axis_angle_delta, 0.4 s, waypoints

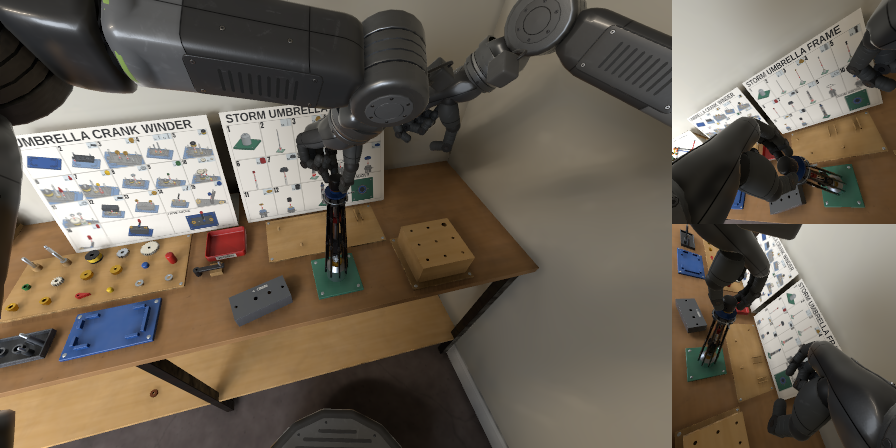R 549 -143 317, 0 0 -100, 51 86 0, 20, tips 17 22 107, 17 72 108, 7 44 74, -10 40 66, -22 39 60. L 469 5 306, 0 0 -100, -82 -58 0, 21, tips 15 -28 125, 24 -65 126, 6 -65 126, -10 -40 66, -21 -39 59. Base. Head 1 44. Camera 111 -1 593, 67 2 -74, 2 -100 0

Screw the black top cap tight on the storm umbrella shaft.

right position: 0.0 0.1 0.0; gripper: 2.1; thumb: 0.0 0.0 0.0; index: 0.0 0.0 0.0; middle: 0.0 0.0 -0.1; ring: 0.0 0.0 0.0; little: 0.0 0.0 0.0
left position: -0.1 0.0 -0.1; rotation: 0.00 0.00 1.00 4.4; gripper: 0.4; thumb: 0.0 -0.3 -0.1; index: 0.0 0.7 0.0; middle: 0.0 0.3 -0.1; ring: 0.0 0.0 -0.1; little: 0.0 0.0 0.0
base: 0.0 0.0 0.0
head: -0.1 0.0
